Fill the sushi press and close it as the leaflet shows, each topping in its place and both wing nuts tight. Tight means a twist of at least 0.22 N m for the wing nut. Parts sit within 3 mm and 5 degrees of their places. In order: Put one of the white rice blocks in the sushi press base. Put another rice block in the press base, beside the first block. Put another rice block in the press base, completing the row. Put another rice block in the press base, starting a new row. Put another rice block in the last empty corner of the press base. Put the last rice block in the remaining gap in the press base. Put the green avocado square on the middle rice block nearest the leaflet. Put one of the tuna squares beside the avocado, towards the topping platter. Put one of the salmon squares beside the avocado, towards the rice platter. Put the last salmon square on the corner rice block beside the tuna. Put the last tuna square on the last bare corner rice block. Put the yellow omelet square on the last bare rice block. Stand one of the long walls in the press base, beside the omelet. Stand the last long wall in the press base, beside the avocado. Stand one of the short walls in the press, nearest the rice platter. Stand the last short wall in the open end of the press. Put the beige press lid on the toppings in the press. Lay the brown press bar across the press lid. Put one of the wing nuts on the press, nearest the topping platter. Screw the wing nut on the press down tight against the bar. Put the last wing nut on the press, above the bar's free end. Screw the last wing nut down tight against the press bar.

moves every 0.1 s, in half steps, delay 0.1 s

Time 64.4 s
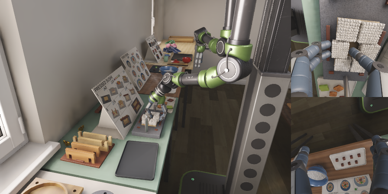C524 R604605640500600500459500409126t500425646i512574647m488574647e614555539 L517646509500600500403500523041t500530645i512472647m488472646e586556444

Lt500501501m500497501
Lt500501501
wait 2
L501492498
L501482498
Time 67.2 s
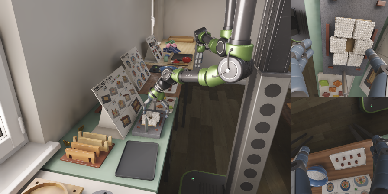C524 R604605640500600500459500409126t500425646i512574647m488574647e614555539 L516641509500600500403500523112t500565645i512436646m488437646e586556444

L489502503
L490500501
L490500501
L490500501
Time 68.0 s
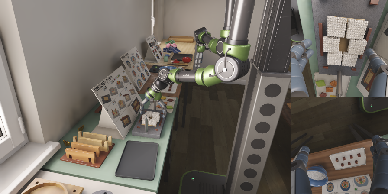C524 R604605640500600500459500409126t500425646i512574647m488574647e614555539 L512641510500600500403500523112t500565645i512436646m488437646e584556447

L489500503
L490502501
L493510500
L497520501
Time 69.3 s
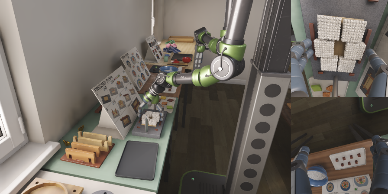C524 R604605640500600500459500409126t500425646i512574647m488574647e614555539 L510647511500600500403500523111t500565645i512436646m488437646e581556450

Li500513500
Lt500498500i500502500m500502500
Lt500494501i500505501m500504501
Lt500490501i500508501m500508501
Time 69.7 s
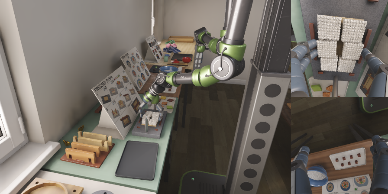C524 R604605640500600500459500409126t500425646i512574647m488574647e614555539 L510647511500600500403500523091t500555645i512446646m488446647e581556450

Lt500499500i500501500m500501500
Lt500497500i500503500m500503500
Lt500502499i500500499m500500499
Li500501500
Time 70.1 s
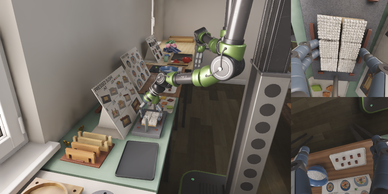C524 R604605640500600500459500409126t500425646i512574647m488574647e614555539 L510647511500600500403500523082t500550645i512451647m488452646e581556450

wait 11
R488508481500518500500t500504500i500496500m500496500 Lt500504500i500496500m500496500
R473520460500538500500t500512500i500488500m500488500 Lt500505500i500495500m500494500
R450534432500564500500 Lm500495500
R435546411500586500500t500511499i500490499m500490499 L501496498
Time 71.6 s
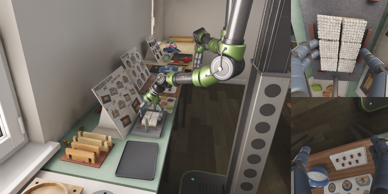C524 R601606636500600500449500414115t500433646i512565647m488565647e616554538 L510647511500600500403500523089t500554645i512448647m488448646e581556450

R424554398500602500500t500511499i500490499m500489499 L501480498
R419556392502610501500t500511500i500489500m500489500 L503462495500498500500
R418558389504614505500t500512500i500488500m500488500 L507444474501490503500
R418560384507616511500t500513497i500487498m500487497 L513434447502478504500
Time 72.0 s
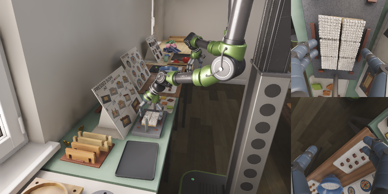C524 R589615620499600501412499453089t500446645i512553646m488553646e621554540 L510643511500600500403500523091t500555645i512447647m488446646e583556448

R419560383508616521500t500512493i500488493m500488493 L519420411500460504500
R421560379509616531500t500513487i500487487m500487486 L519406380498442503500
R421560379502616532500t500509493i500494496m500495497 L514400358494426499500
R420560378492616528500t500509498i500494499m500494499 L508400345491412492500
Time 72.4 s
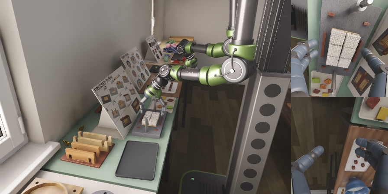C524 R575625603489599511402488514056t500463636i512536638m488536637e626554541 L512630497498600500400498500091t500555645i512446647m488446646e594555438

R416560381481616516500t500503494i500496493m500496494 L500406338488402485500
R413560381472616504500t500505498i500495497m500495497 L496410334487398478500
R409562384467616489500t500498497i500502497m500502497 L498418330492400479500
R409560384467616482500t500500499i500501500m500501500 L501426325495406481500
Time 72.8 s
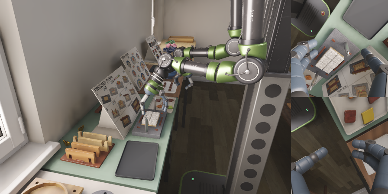C524 R561635584488599511430484570045t500469632i512531634m488531634e624555546 L512615471507600496413504451091t500555645i512446647m488446646e599554440

R413558386472612485500t500507497i500495498m500495498 L511440321497416489500
R421552391482606491500t500500499i500500499m500500499 L518450317499426497500
R435542407489588498500t500505498i500496499m500496499 L526458312498436503500
R452532429495568501500t500496499i500502498m500502498 L531462311498440508500
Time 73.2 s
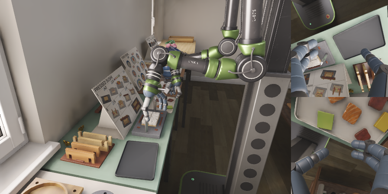C524 R548644567501600503481498598042t500471631i512530633m488530633e618556552 L513606443513599502444509418091t500555645i512446647m488446646e602554446

R469522455495544504500 L536470311496446510500
R483514478i500502498m500502498 L541478314495450509500
R491508492 L552488319494456510500
L565498321492462509500
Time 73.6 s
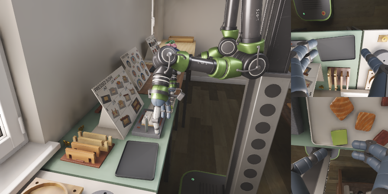C524 R544648559501600501505499600046t500468630i512531631m488531631e618556552 L519601414507600505470507405091t500555645i512446647m488446646e601554454

L574510329492470509500
L578516341490476508500
L570516370491482506500
L556512401492488505500
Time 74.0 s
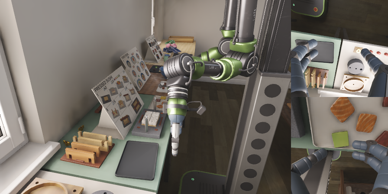C524 R543648559500600500506500600046t500468630i512531631m488531631e618556552 L529602388502600503486503401091t500555645i512446647m488446646e596554459

L538508439
hold
L508502486497498501500
hold
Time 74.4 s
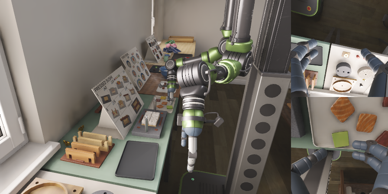C524 R543648559500600500506500600046t500468630i512531631m488531631e618556552 L535604378500600501490501400091t500555645i512446647m488446646e594555459

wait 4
R502500501
hold
R501500503
hold
hold
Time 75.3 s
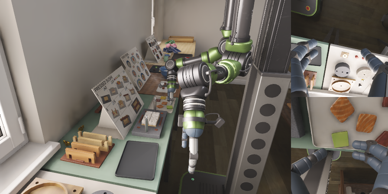C524 R543648560500600500506500600046t500468630i512531631m488531631e618556552 L535604378500600500491500400091t500555645i512446647m488446646e594555459

hold
R502512501500494500500
R502526501500488500500
R502538501500488500500
R500544500500490500500
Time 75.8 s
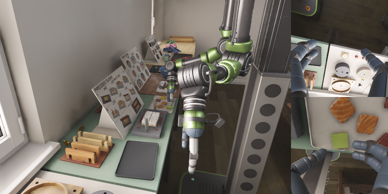C524 R543652560500600500502500600046t500468630i512531631m488531631e616556553 L535604378500600500491500400091t500555645i512446647m488446646e594555459

R502542501
R502536501
R503524499
hold
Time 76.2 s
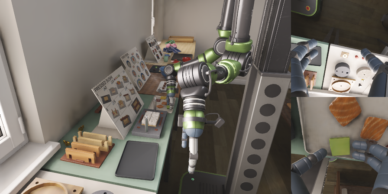C524 R543658560500600500499500600046t500468630i512531631m488531631e612556554 L535604378500600500491500400091t500555645i512446647m488446646e594555459

hold
hold
hold
Rt500505500i500495500m500495500
hold
